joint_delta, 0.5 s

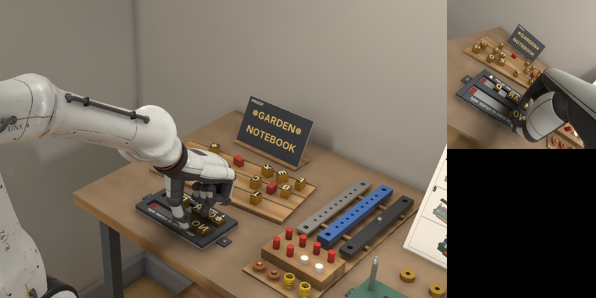R joints -7 -18 141 -26 23 22, 493 49 53, 4 -1 -100, 100 -5 4, 18, tips 21 39 176, 22 93 177, 10 63 92, -14 60 82, -31 58 74. Torso joints 380. Base. Camera -347 -662 870, 68 52 -52, 62 -78 3

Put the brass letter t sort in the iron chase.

R553644344646499301503t500497500i500503500m499500510r500498510l500498507
